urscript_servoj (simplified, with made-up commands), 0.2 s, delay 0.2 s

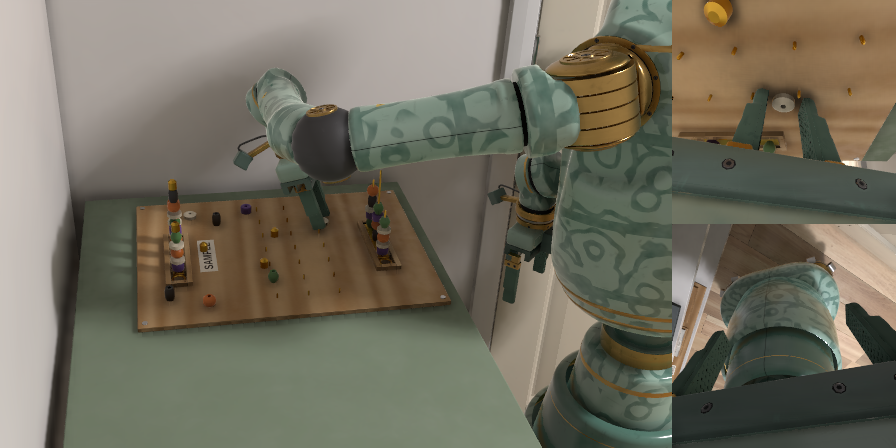R joints -7 4 -41 118 40 -130 86, 228 -60 715, 0 0 -100, 0 -100 0, 110. L joints 81 36 -87 79 130 -105 102, 492 195 863, -30 -16 -94, 45 -89 0, 30. Torso joints 312. Base. Camera -252 1215 1583, 49 -71 -50, -81 -59 3
right: servoj([-0.1290, 0.0703, -0.7199, 2.0601, 0.6954, -2.2750, 1.5078])
right: rq_move(0)
left: servoj([1.4198, 0.6276, -1.5266, 1.3729, 2.2726, -1.8405, 1.7721])
left: rq_move(185)
set_torso([0.312])
set_base([0.000, 0.000, 0.0000])

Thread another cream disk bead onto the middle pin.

left: servoj([1.4214, 0.6272, -1.5267, 1.3723, 2.2750, -1.8424, 1.7730])
left: rq_move(254)
set_base([0.000, 0.000, -0.0003])
